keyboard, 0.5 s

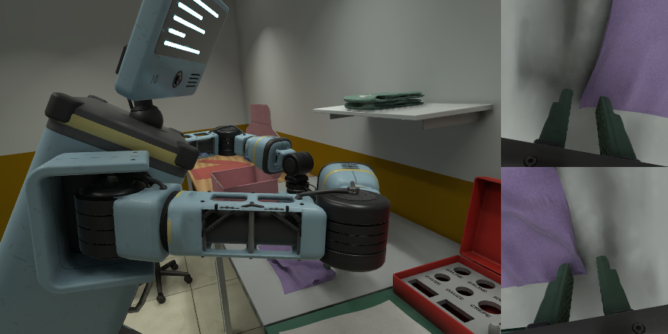R 164 432 701, -10 99 -1, 96 10 27, 26. L 100 433 905, -9 100 -3, -96 -9 -28, 26. Base. Camera 466, -2 24 97, 100 10 0

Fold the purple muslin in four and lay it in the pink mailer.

R> a17 r11 s6 i1 l3 z7
